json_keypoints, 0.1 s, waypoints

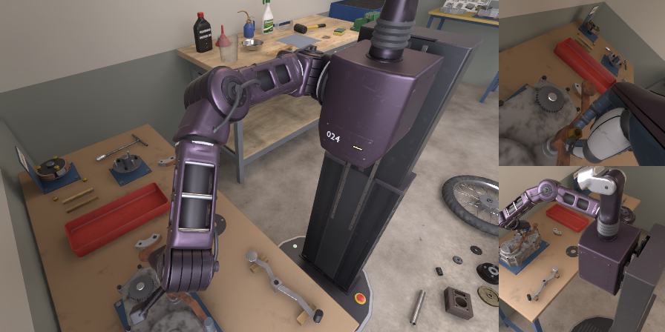R 569 -90 969, 5 0 -100, -7 -100 0, 6, tips 13 26 105, 13 51 106, 5 37 62, -8 34 56, -18 33 50. Base. Camera 614 199 1490, -52 -54 -66, -72 70 -1
{"arm": {"points": [562.6, -89.8, 1089.3, 569.8, -77.0, 969.5, 567.9, -102.7, 969.4], "thumb": [12.6, 25.6, 104.6], "index": [12.9, 51.4, 105.8], "middle": [5.3, 36.6, 62.4], "ring": [-8.1, 34.0, 55.6], "little": [-17.7, 32.9, 49.8]}, "base": [0.0, 0.0, 0.000]}

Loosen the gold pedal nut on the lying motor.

{"arm": {"points": [562.9, -91.5, 1089.2, 565.8, -79.8, 969.3, 572.2, -99.8, 969.3], "thumb": [13.6, 41.1, 100.1], "index": [15.0, 38.3, 101.2], "middle": [5.3, 36.6, 59.4], "ring": [-8.1, 34.0, 52.7], "little": [-17.5, 32.5, 48.9]}, "base": [0.9, 0.4, 0.000]}
